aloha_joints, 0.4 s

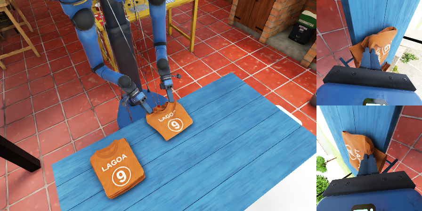R joints -14 -18 126 5 -60 -96, 465 -101 821, 70 25 -67, -63 -23 -74, 3. L joints -27 -15 124 -10 -63 -78, 466 52 822, 71 -20 -67, 65 -18 74, 4. Torso joints 598. Base. Camera 1063 -324 1676, -56 27 -79, 51 86 -7
[-0.480, -0.256, 2.165, -0.169, -1.091, -1.354, 0.05, -0.247, -0.315, 2.206, 0.088, -1.055, -1.683, 0.04, 0.598, 0.000, 0.000, 0.000]

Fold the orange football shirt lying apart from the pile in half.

[-0.476, -0.260, 2.161, -0.165, -1.078, -1.357, 0.07, -0.249, -0.318, 2.205, 0.087, -1.051, -1.681, 0.01, 0.598, 0.000, 0.000, 0.000]
